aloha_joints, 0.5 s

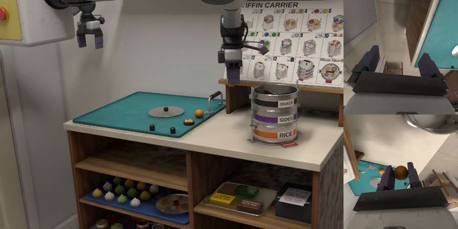R joints 93 70 -119 99 86 -63 85, 460 -464 177, 0 0 -100, -83 -56 0, 33. L joints 54 43 -50 92 64 -103 37, 559 300 238, 0 0 -100, 0 -100 0, 94. Torso joints 490. Base. Camera -860 -1215 532, 76 58 -29, 60 -80 -5
[0.937, 0.746, -0.874, 1.607, 1.119, -1.797, 0.649, 1.00, 1.615, 1.227, -2.085, 1.727, 1.507, -1.100, 1.491, 0.35, 0.490, 0.000, 0.000, 0.000]

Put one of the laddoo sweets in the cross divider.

[0.936, 0.746, -0.875, 1.607, 1.117, -1.796, 0.648, 1.00, 1.695, 1.358, -2.058, 1.576, 1.599, -1.203, 1.523, 0.32, 0.491, 0.000, 0.000, 0.000]
